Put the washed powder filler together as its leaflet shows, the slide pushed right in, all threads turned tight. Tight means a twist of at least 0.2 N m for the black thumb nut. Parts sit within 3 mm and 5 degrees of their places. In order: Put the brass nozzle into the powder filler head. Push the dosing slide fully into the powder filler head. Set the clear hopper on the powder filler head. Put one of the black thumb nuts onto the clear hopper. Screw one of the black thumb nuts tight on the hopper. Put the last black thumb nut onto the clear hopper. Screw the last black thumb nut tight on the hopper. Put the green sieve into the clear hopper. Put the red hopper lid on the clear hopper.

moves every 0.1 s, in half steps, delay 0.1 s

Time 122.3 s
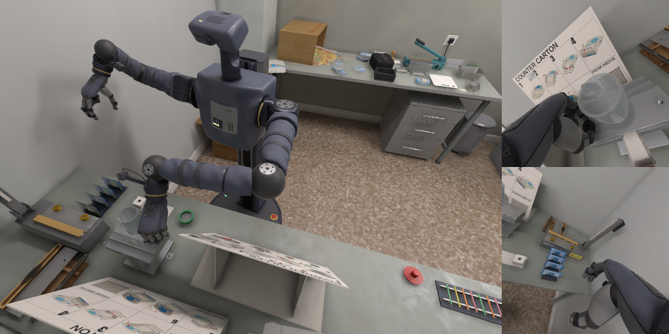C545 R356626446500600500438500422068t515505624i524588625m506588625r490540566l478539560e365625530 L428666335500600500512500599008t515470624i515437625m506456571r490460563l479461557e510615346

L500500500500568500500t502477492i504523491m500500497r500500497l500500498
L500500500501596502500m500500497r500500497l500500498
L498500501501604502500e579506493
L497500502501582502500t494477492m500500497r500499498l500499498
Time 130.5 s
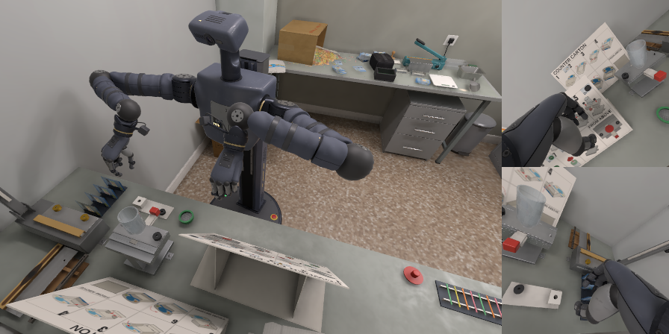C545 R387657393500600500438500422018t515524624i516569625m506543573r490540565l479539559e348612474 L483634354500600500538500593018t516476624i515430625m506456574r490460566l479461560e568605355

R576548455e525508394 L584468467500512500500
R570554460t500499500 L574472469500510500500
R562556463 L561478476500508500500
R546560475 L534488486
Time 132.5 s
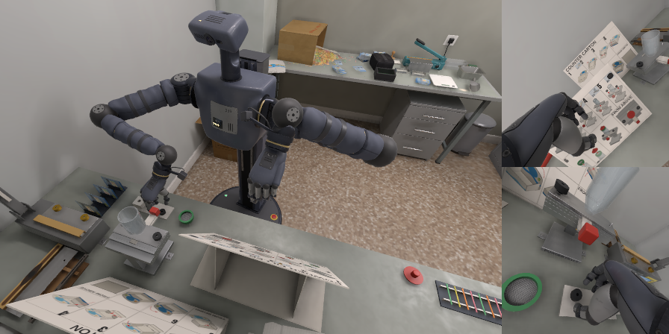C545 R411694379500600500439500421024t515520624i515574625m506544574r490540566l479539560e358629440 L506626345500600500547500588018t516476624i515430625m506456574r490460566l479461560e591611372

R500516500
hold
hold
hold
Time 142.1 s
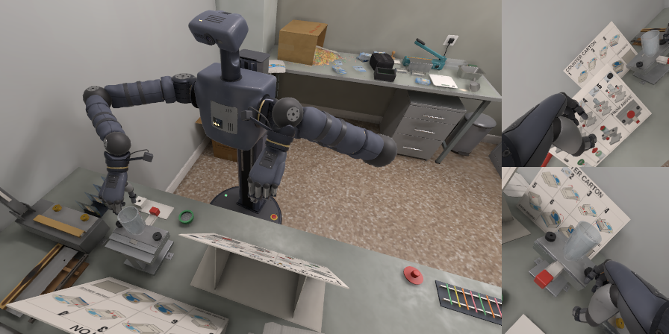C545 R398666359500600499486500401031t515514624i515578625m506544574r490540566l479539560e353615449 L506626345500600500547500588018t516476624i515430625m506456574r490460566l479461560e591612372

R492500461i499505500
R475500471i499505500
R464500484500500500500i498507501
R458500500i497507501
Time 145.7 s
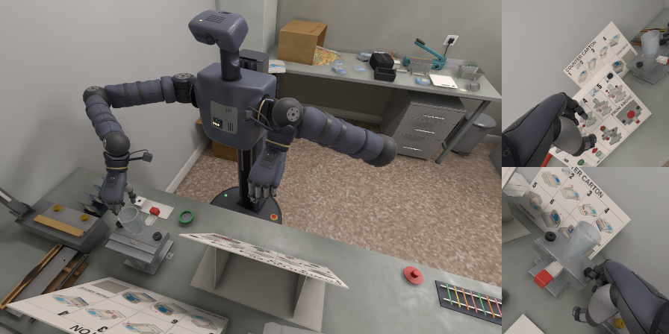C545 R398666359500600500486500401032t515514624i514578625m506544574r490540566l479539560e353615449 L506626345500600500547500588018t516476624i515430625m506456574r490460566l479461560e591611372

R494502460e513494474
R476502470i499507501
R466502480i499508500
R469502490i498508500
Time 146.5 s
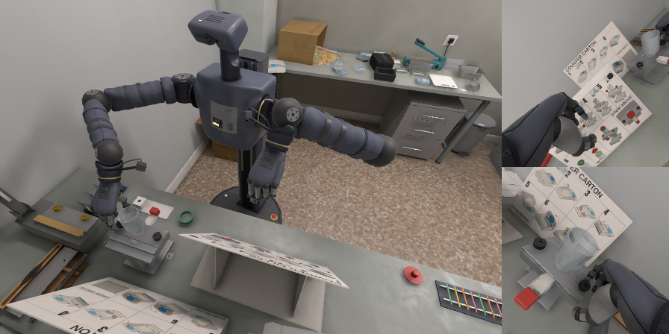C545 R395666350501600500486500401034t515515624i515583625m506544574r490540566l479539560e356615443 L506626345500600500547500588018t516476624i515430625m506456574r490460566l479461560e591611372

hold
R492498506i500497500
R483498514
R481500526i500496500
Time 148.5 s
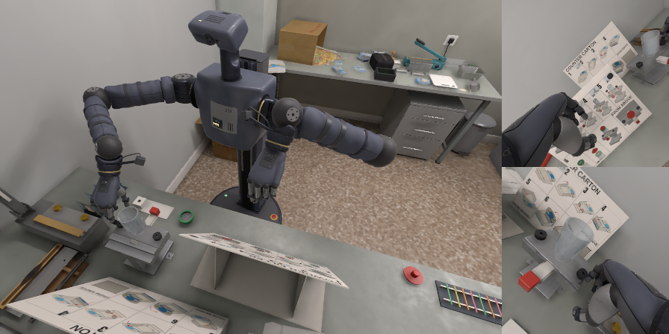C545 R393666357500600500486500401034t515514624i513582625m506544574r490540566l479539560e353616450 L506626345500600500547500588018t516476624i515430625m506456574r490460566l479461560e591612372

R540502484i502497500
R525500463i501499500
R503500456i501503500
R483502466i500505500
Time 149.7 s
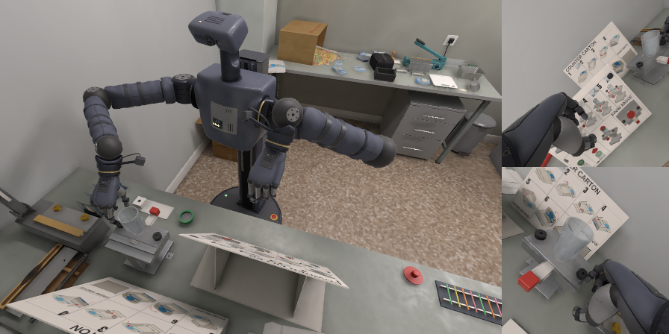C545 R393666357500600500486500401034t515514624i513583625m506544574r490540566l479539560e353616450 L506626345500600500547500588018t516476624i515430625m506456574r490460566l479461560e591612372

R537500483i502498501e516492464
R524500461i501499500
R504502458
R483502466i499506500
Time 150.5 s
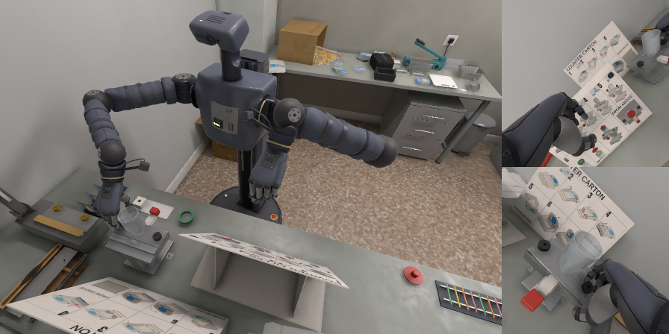C545 R396667350500600500487500401033t515515624i515582625m506544574r490540566l479539560e356616443 L506626345500600500547500588018t516476624i515430625m506456574r490460566l479461560e591612372

Ri500498500
Ri500497500
R493500505i500497500
R483500517i501496500
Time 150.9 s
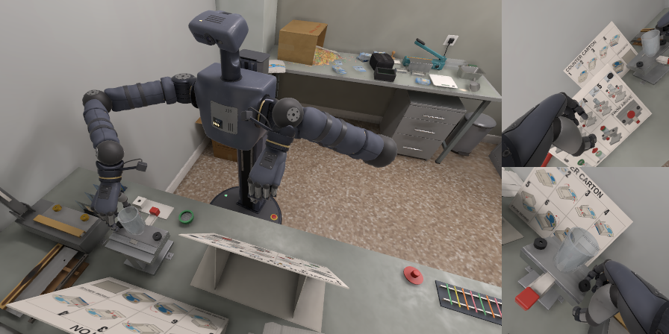C545 R395666350500600500486500401033t515515624i514582626m506544574r490540566l479539560e356616444 L506626345500600500547500588018t516476624i515430625m506456574r490460566l479461560e591612372

R476500522
R476500517i500494500
R493500493i500494499
R520498459i500499500
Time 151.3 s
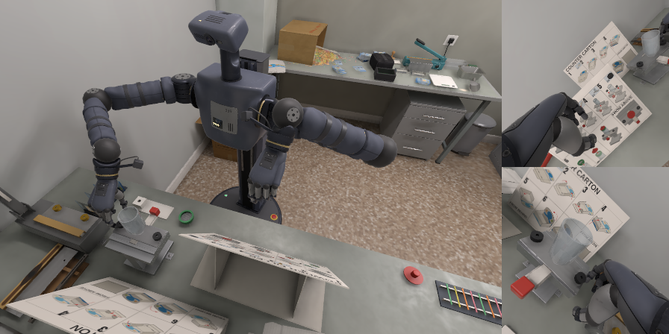C545 R391667353500600500486500401032t515514624i515578626m506544574r490540566l479539560e354616447 L506626345500600500547500588018t516476624i515430625m506456574r490460566l479461560e591612372

R543500464i500501500e522494455
R555500508i500502500e512486479
R540498533i500501500e500490503
R505498524e494500512
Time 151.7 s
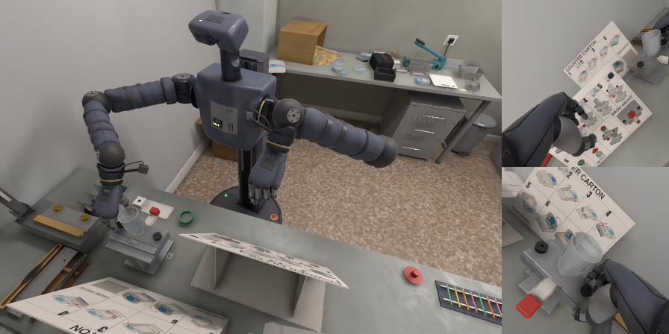C545 R400667350500600500487500401032t515515624i515579625m506544574r490541566l479539560e357615442 L506626344500600500547500588018t516476624i515430625m506456574r490460566l479461560e591612372

R481498504
R469502490
R461502493
R458502510
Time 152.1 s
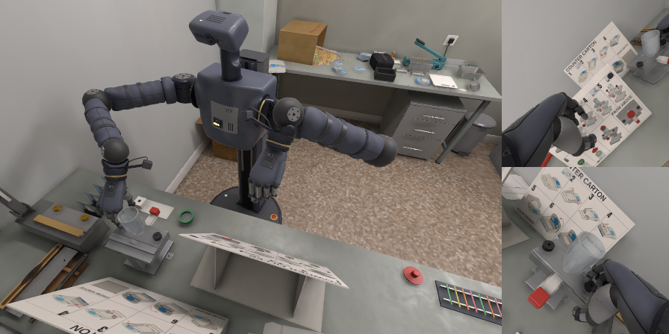C545 R399666351501600500487500401032t515515624i517580626m506544574r490541566l479539560e356615443 L506626345500600500547500588018t516476624i515430625m506456574r490460566l479461560e591612372

R465502520i498496500
R473502517
R494500492i499495500
R521500458i500499500
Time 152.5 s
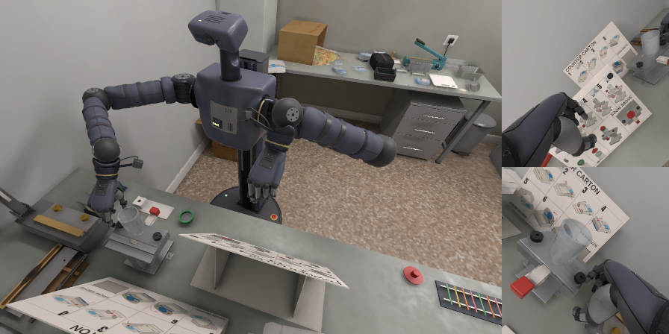C545 R391666354501600500486500401032t515515624i514580626m506544574r490541566l479539560e354616448 L506626345500600500547500588018t516476624i515430625m506456574r490460566l479461560e591612372

R543502464
R555500508i501501500
R539498534
R503498525e495490511
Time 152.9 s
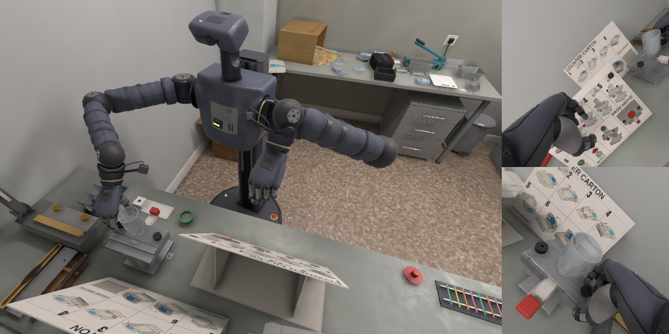C545 R399667349500600501486501401032t515515624i514579626m506544574r490541566l479539560e357616441 L506626344500600500547500588018t516476624i515430625m506456574r490460566l479461560e591612372

R481500504e495490511
R470500489e496502508
R463500492e494504512
R458502510
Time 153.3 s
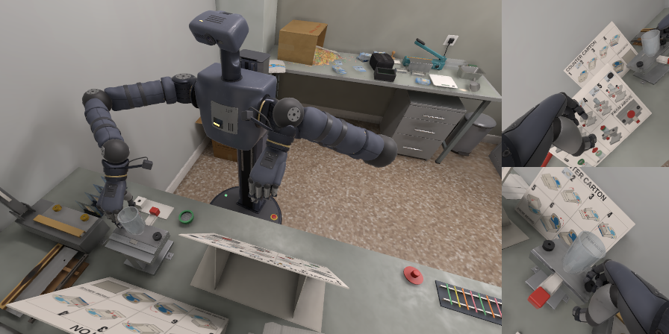C545 R398666351500600500487500401033t515515624i517581626m506544574r490541566l479539560e356615444 L507626345500600500547500588018t516476624i515430625m506456574r490460566l479461560e591611373

R463502521i497497499
R471502518i498494499
R494500492i499494500
R521500458i501499500
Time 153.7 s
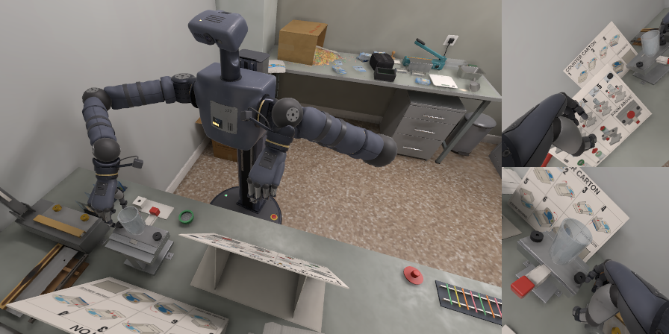C545 R391667354501600500486500401032t515515624i514580625m506544574r490541566l479539560e354615448 L506626345500600500547500588018t516476624i515430625m506456574r490460566l479461560e591611372

R542500463
R555500508i501501500
R539498534
R503498525e495492511
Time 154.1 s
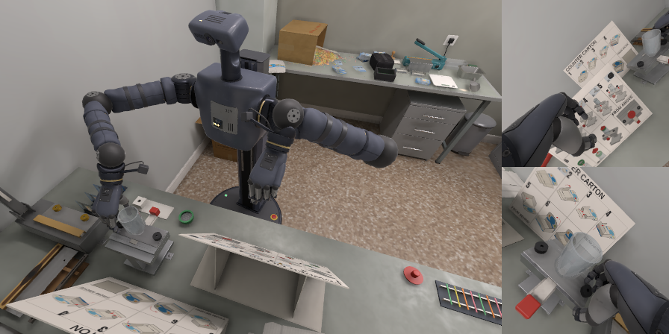C545 R400667350500600501487501401032t515514624i515579625m506544574r490541566l479539560e356616442 L506626344500600500547500588018t516476624i515430625m506456574r490460566l479461560e591611372

R481500504
R470502489
R463502492
R458502510
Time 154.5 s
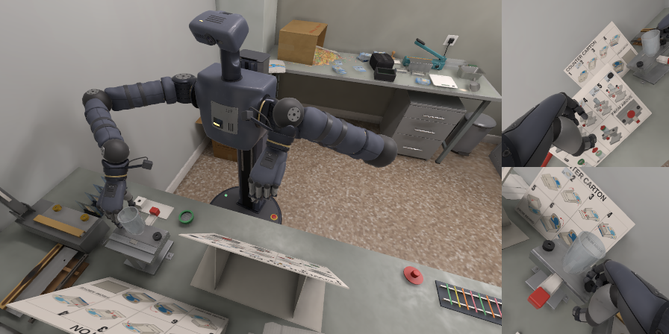C545 R398666351500600500487500401033t515515624i517581625m506544574r490541566l479539560e356615444 L507626345500600500547500588018t516476624i515430625m506456574r490460566l479461560e591612372

R463502521i497497500
R471500518i498494500
R483500497i499494500
R495500472i501499500
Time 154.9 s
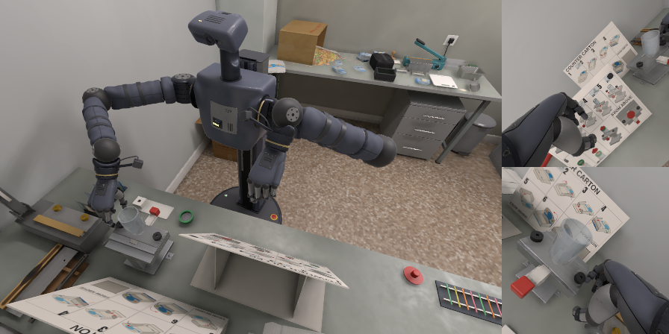C545 R391666354500600500486500401032t515515624i514580625m506544574r490541566l479539560e354615448 L506626345500600500547500588018t516476624i515430625m506456574r490460566l479461560e591612372

R501502467
R500502483i501501500
hold
hold
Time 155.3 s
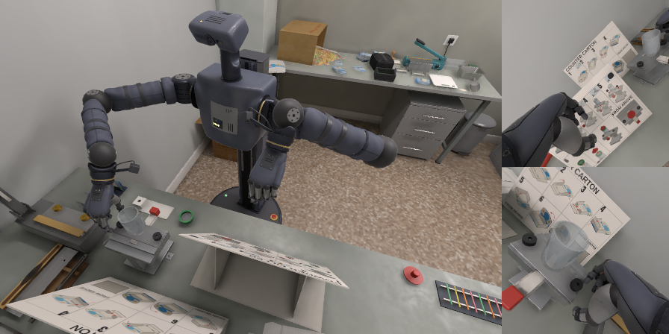C545 R390667348500600501486501401032t515514624i515579625m506544574r490541566l479539560e355616445 L506626345500600500547500588018t516476624i515430625m506456574r490460566l479461560e591612372

hold
R510498493500484500500t500505500i500495500
R518498487500468500500
R522498487500462500500t500505500i500495500
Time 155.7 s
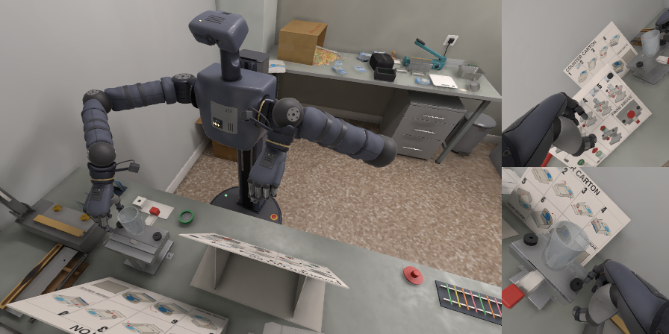C545 R391667348500600500491500400030t515516624i515578625m506544574r490541566l479539560e355616444 L506626345500600500547500588018t516476624i515430625m506456574r490460566l479461560e591612372

R519498489500462500500t500504500i500495500
R511500495500464500500t500504500i500495500e502502496
R503500498500466500500t500504500i500495500e502502499 Le501498502
R500500500500478500500t500504500i500495500
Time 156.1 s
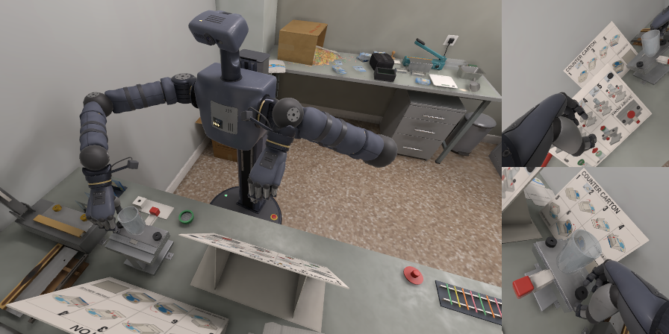C545 R395666346500600501520501402021t515521624i515571625m506544574r490541566l479539560e356617442 L506626345500600500547500588018t516476624i515430625m506456574r490460566l479461560e591611372

Rt500504500i500495500
Rt500505500i500495500
Rt500505500i500495500
Rt500505500i500495500
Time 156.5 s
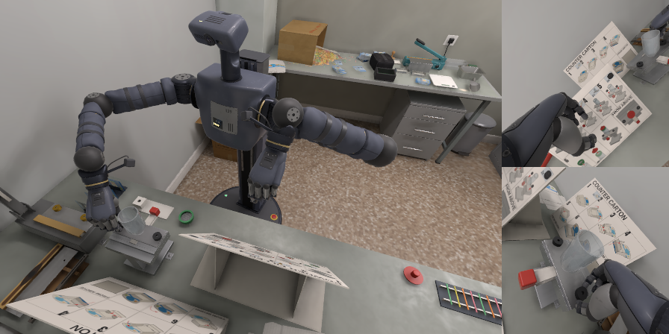C545 R395666346500600501529501404013t515526625i515565626m506544574r490541566l479539560e356618442 L506626345500600500547500588018t516476624i515430625m506456574r490460566l479461560e591611373

Rt500503499i500496499
Rt501512497i502488496m500500498r500500498l500501498
Rt502520493i504480492m500500497r500500497l501500497
Rt502522492i504478491m500500497r500500497l501501497
R501500502500506500500t502523492i504477491m500500497r500500497l501501497
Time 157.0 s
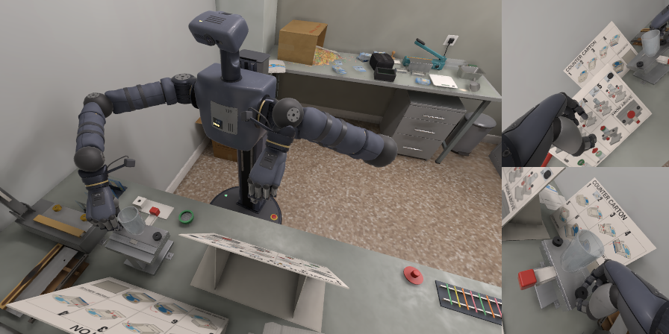C545 R395666346500600501529501404009t515530624i516563625m507544572r490540564l479539557e356618442 L506626345500600500547500588018t516476624i515430625m506456574r490460566l479461560e591611373

R501500502500532500500m500500497r500500497e498504501
R501500502500562500500t502522493m500500497r500500497l500500498
R498500501500562500500m500500497r500500497l500500498
R496498501498548501500t506522493m500500497l500500498
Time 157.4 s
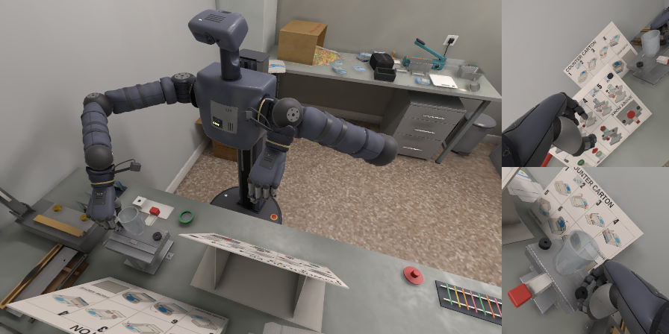C545 R395666346500600501499501400008t512530624i518563625m507544568r490540560l479540554e357618442 L506626345500600500547500588018t516476624i515430625m506456574r490460566l479461560e591611373

R496500501501556502500m500500497r500501497l500501498
R496500501500572500500
R497498500500554500500t506522492m500500497r500501498l500501498
R499500498500522500500
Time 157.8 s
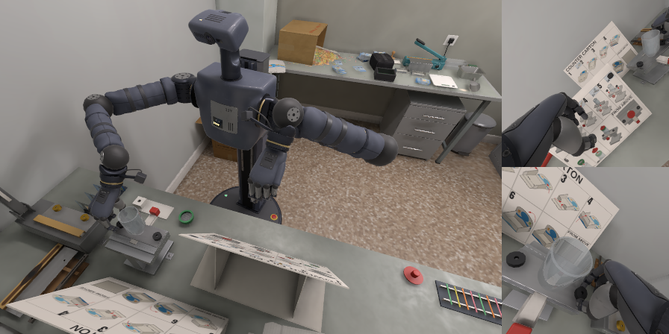C545 R394666346500600500456500410009t514529624i519562625m507544565r490541557l478541552e359617437 L506626345500600500547500588018t516476624i515430625m506456574r490460566l479461560e591611373

hold
Ri500480492m500501499r500501499
Rt505520494i500482493
R500496500t501509498i501492498
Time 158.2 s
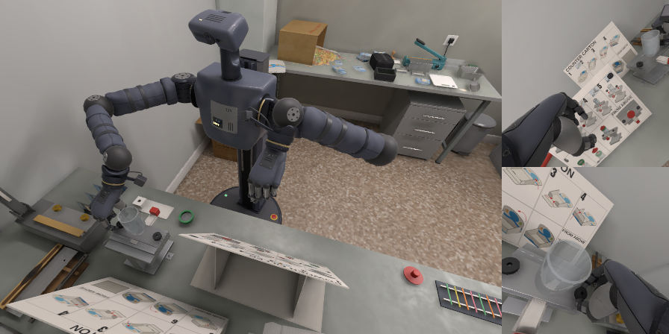C545 R394666346500600500452500412010t517528624i515561625m507545562r490542556l478541551e360616435 L506626345500600500547500588018t516476624i515430625m506456574r490460566l479461560e591611373

R500494500t498500500i503500500m500499501r500499501
R503496500t498498500i503502500
R504496499500498500500t498498500i501503500
R504498499500466500500t499497499i501503500
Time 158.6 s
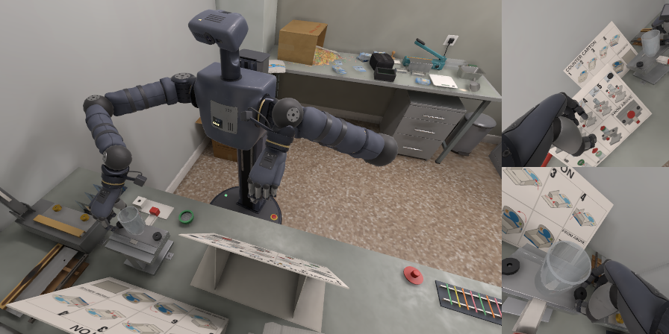C545 R394666346500600500452500412013t516526625i518564625m507544563r490541557l478541551e360616435 L506626345500600500547500588018t516476624i515430625m506456574r490460566l479461560e591611373

R503500500500426500500t499497500i499505500m500500504r500499502l501498502
R500502503500410500500t500498500i498504500m500500506r500499506l501498505e476500539 Le501500502
R497500502499414498500i497503500m500500506l500499504
R497498500499426498500m500500506l500499503
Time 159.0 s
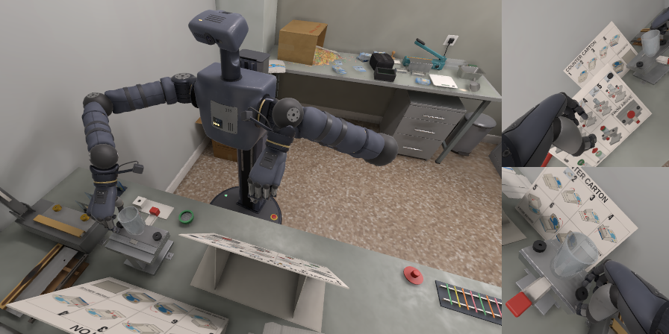C545 R395666346500600501502501400018t515523624i517569625m507544568r490540561l479539554e357617441 L506626345500600500547500588018t516476624i515430625m506456574r490460566l479461560e591611373

R500498497499456498500m500500505r500500502l500500502
Rr500500502
R501500502r500500502l500500502
Rr500500502
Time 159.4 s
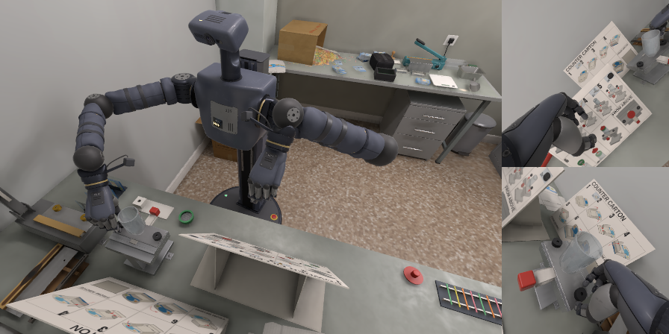C545 R395665346500600500529500404019t515523624i516570625m507544574r490540564l478539557e356619442 L506626345500600500547500588018t516476624i515430625m506456574r490460566l479461560e591611373

Rl500500502
hold
R500502500
R498504501
R498502501
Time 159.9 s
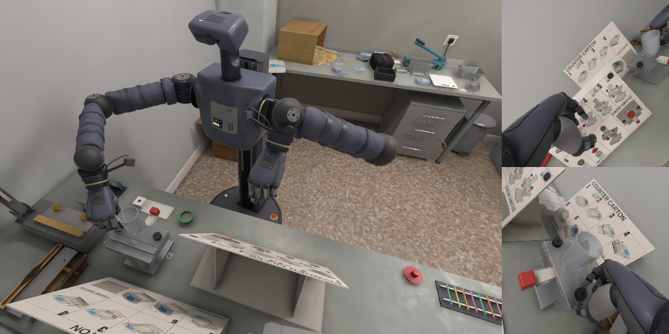C545 R395666346500600500529500404019t515523624i516570625m507544574r490540566l478539559e356619442 L506626345500600500547500588018t516476624i515430625m506456574r490460566l479461560e591611373

hold
hold
R500502500t500505500i499495500
R500504500
Rt500505500i500495500
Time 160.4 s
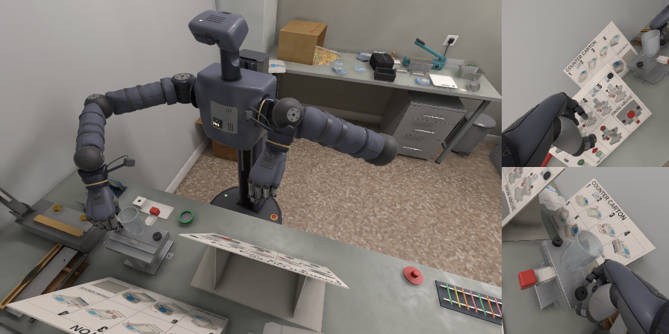C545 R395666346500600500529500404017t515524624i515569626m507544574r490540566l478539559e356619442 L506626345500600500547500588018t516476624i515430625m506456574r490460566l479461560e591611373

Rt500505500i501494500
Rt500505500i500499500
Rt500505498i500494498
Rt501513496i502486495m500500498r500500498l501500498
Rt502520493i504478492m500500497r500500497
Rt502521493i504478492m500500497l501501497
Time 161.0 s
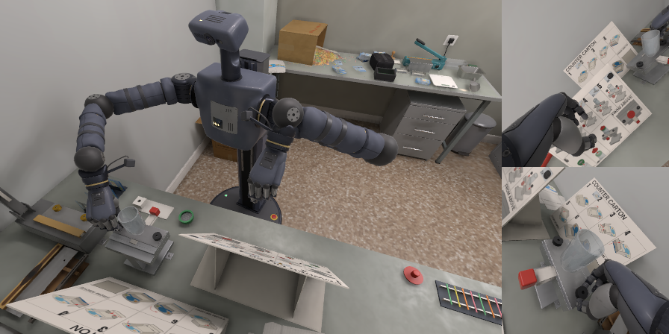C545 R395667346500600500529500404009t515529624i515564625m507544574r490540565l478539559e356619442 L506626345500600500547500588018t516476624i515430625m506456574r490460566l479461560e591611373

R500498500500504500500t502522492i504478492m500500497r500500497
R501500502500532500500m500500497r500500497l500500498e499498498
R501500502501562502500m500500497r500500497l500500498e503500493
R498498501500562500500m500500497r500500497l500500498
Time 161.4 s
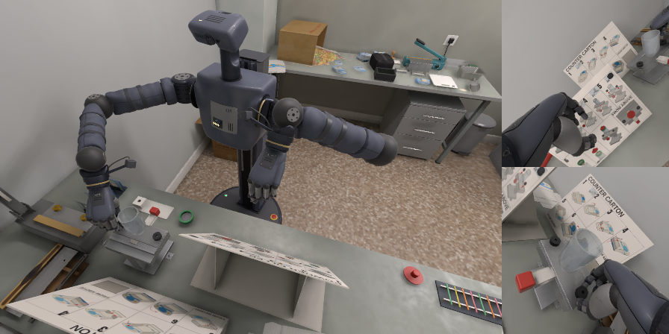C545 R395667346501600501519500402008t514530624i517563625m507544569r491540561l479540555e356619442 L506626345500600500547500588018t516476624i515430625m506456574r490460566l479461560e591611373

R496498501498548501500
R496500501501556502500t506521493m500500497r499501498l500501498
R496500501501572502500
R497498500500554500500m500500497r500501498l500501498
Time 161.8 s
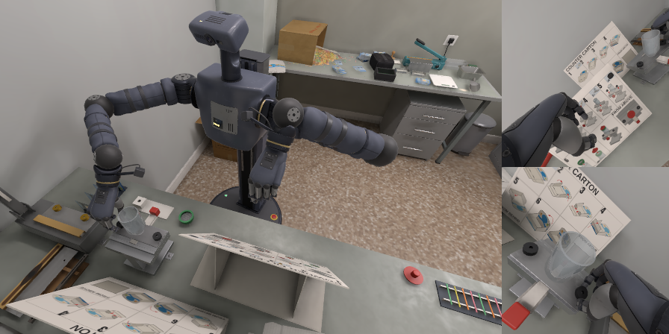C545 R394667346500600500474501403008t514530624i517563625m507544566r490540558l479540553e358619439 L506626345500600500547500588018t516476624i515430625m506456574r490460566l479461560e591611373

R499498498500522500500
hold
Rm500501499r499502499l500501499
R497498500500500500500t504519494i501482494r499501500
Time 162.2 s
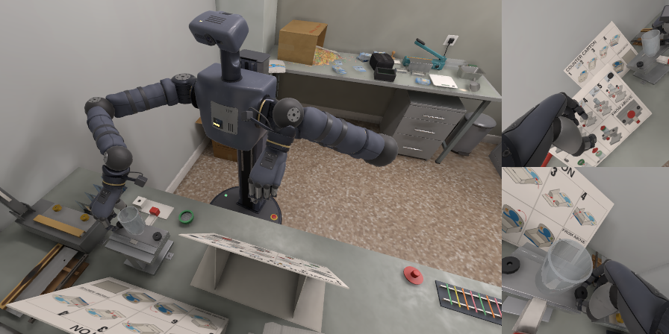C545 R394667346500600500452500413009t515529624i518562625m507544563r490541557l478541551e360618435 L506626345500600500547500588018t516476624i515430625m506456574r490460566l479461560e591611373

R499498498t502508498i500493498r500500501l501500500
R499496498t499500500i500501500m500499501r501499500l500499501
R502496499t500499500i501502500
R503496500500496500500t500498500i501503500
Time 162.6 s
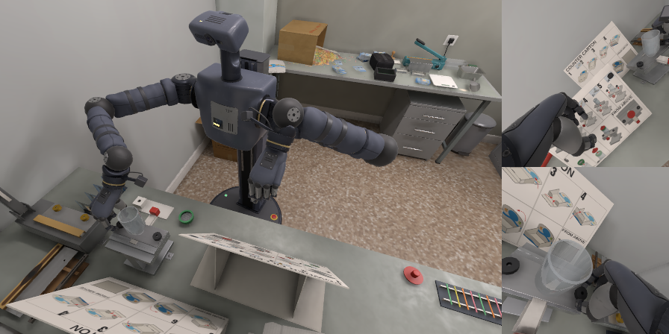C545 R394666346500600500451500413011t515527625i517563625m507545563r490542557l478542551e361618435 L506626345500600500547500588018t516476624i515430625m506456574r490460566l479461560e591611373

R504498499500464500500t500497500i501504500
R503500500502426499500t500496500i499505500m500500504r500498502l500500501e476502539 Le500500500
R500500503500412497500t500497500i498504500m500500506r499499506l500500503e476494539 Le500500500
R498498501499414498500t500499500i498502500m500500506r499500505l501499503
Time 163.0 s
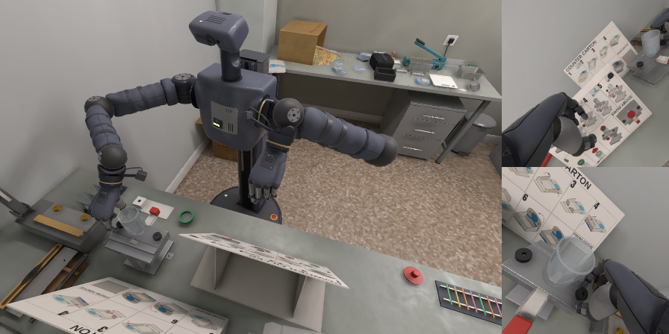C545 R395666346500600501477501403016t515524625i518568625m507544564r491541557l478541552e358618439 L506626345500600500547500588018t516476624i515430625m506456574r490460566l479461560e591611373

R499500498497424500500m499500506r500500504l501498506
R500500497499456498500i499501500m499500505r500500502
R500500500499486498500m500500502r500500502
Rm500500502r500500502l500500502
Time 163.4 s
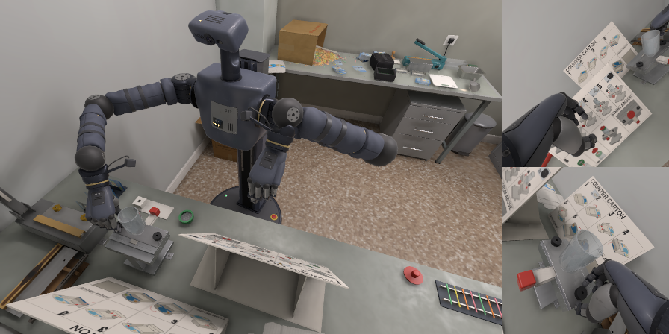C545 R395666346500600501529501404019t515523625i516570625m506543573r490540563l479539558e356620442 L506626345500600500547500588018t516476624i515430625m506456574r490460566l479461560e591611373

Rm500500501r500500502
Rr500500502
Rt501502500i500499500
R500502500t501506500i500495500
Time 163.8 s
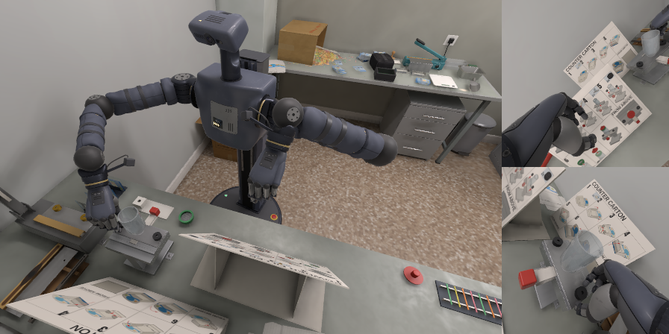C545 R395666346500600500530500404018t515523625i515571625m506543574r490540566l478539560e356620442 L506626345500600500547500588018t516476624i515430625m506456574r490460566l479461560e591611373

R500504500t500506500
R500504500t500505500i500495500
Rt500505500i500495500
Rt500500499i500495500
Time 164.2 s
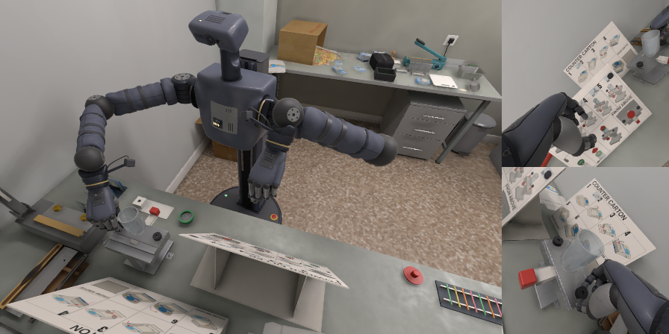C545 R395666346500600500529500404010t515529625i515565626m506543574r490540566l478539560e356620442 L506626345500600500547500588018t516476624i515430625m506456574r490460566l479461560e591611373

Rt500505498i500495498
Rt501514496i502487496m500500497r500501498l501500498
Rt502523493i503480493r500500497
Rt502524492i503479492m500500497r500500497l501500497
Rm500500497r500500497
R500500500500522500500m500500497r500500497l501500497
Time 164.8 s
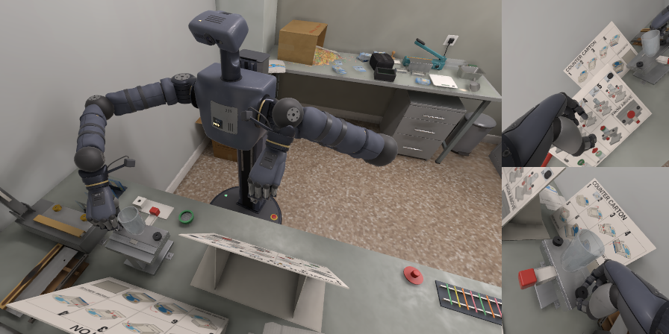C545 R395667346500600500529500404008t515530624i515563625m506544571r490540563l479539558e356620442 L506626345500600500547500588018t516476624i515430625m506456574r490460566l479461560e591611373

R500500500501556502500i504479492m500500497r500500497e502500496 Le500500500
R498500501500566500500m500500497r500500497l500500498
R496498501500554500500m500500497r500501497l500500498
R493500500500552500500
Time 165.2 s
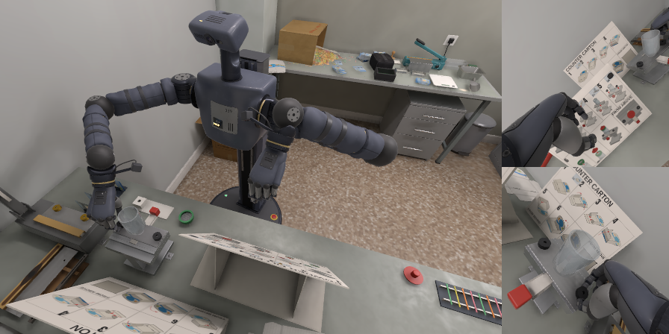C545 R395667346500600500498500400008t513530624i516563625m506544567r490540560l479539554e357620441 L506626345500600500547500588018t516476624i515430625m506456574r490460566l479461560e591611373

R494500499500568500500t506523492m500500497l500501498
R496500501500564500500t506523492r499501498
R494500499501532502500
R494500499501508502500t508523492m500501499r499501499l500501499
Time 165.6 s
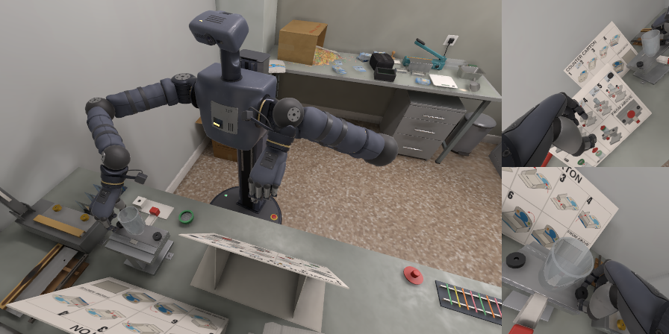C545 R395667346501600500455500411008t512530624i517563625m506544564r490541557l479540552e360620436 L506626345500600500547500588018t516476624i515430625m506456574r490460566l479461560e591611373

hold
hold
R497498500t504512497i500490497
R498496501t499500500i500499500m500499500
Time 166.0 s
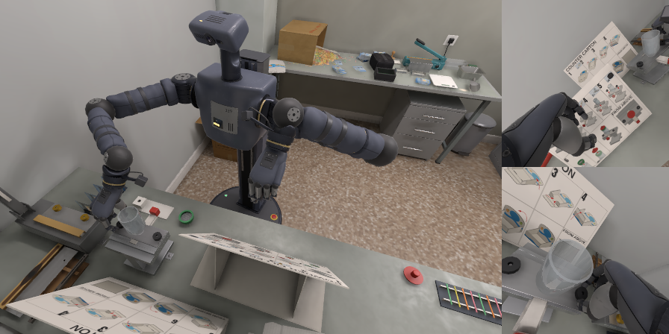C545 R394667346500600500452500412009t513530624i517562625m506545563r490542556l478541551e360620435 L506626345500600500547500588018t516476624i515430625m506456574r490460566l479461560e591611373

R500496500t499499500i500501500
R500496500500494500500t500498500i500502500
R501498502502458499500t500497500i500504500e485498523
R501500502502420499500t502495500i500505500m500500503r500500502l500499502
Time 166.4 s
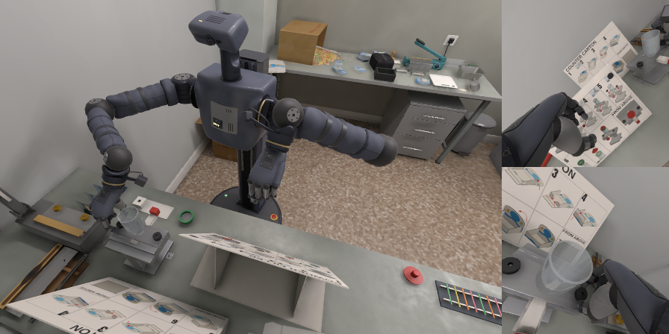C545 R394666346500600500453500412012t511527625i517564625m506544563r490542556l478541551e360619435 L506626345500600500547500588018t516476624i515430625m506456574r490460566l479461560e591611373

R501500502499410498500t502496500i499504500m500500506r501497503l501498503e477498536
R500500500499414498500t502498500m500500506r500499506l501499505
R499498498499432498500t502500500i499501500m500500506
R502500499499464498500i499501500m500500505r500499503l500500502
